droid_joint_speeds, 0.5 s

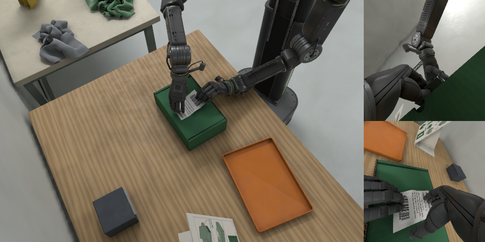R joints 61 17 -77 71 53 -60 25, 579 -19 884, -19 -8 -98, 84 50 -20, 70, tips 12 -2 105, 18 80 106, 3 81 105, -10 81 102, -23 81 90. L joints 4 1 -31 67 25 48 -23, 532 14 887, 95 -21 -21, -21 5 -98, 0, tips 13 -35 104, 18 -43 105, 3 -44 106, -10 -40 101, -23 -40 92. Torso joints 803. Base. Camera 1013 463 1872, -32 -38 -87, -69 72 -6

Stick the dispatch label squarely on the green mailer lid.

[-0.01, 0.06, -0.07, 0.19, -0.06, -0.03, 0.17, 0.13, 0.000, 0.000, 0.000, 0.000, 0.000, 0.000, 0.002, 0.000, 0.001, 0.000, 0.000, 0.000, 0.000, 0.000, 0.000, 0.02, -0.01, 0.00, -0.03, 0.00, 0.01, 0.01, 1.00, 0.000, 0.000, 0.000, 0.000, 0.000, 0.000, 0.000, 0.000, 0.000, 0.000, 0.000, 0.000, 0.000, 0.000, 0.000, 0.001, 0.000, 0.000, 0.000]
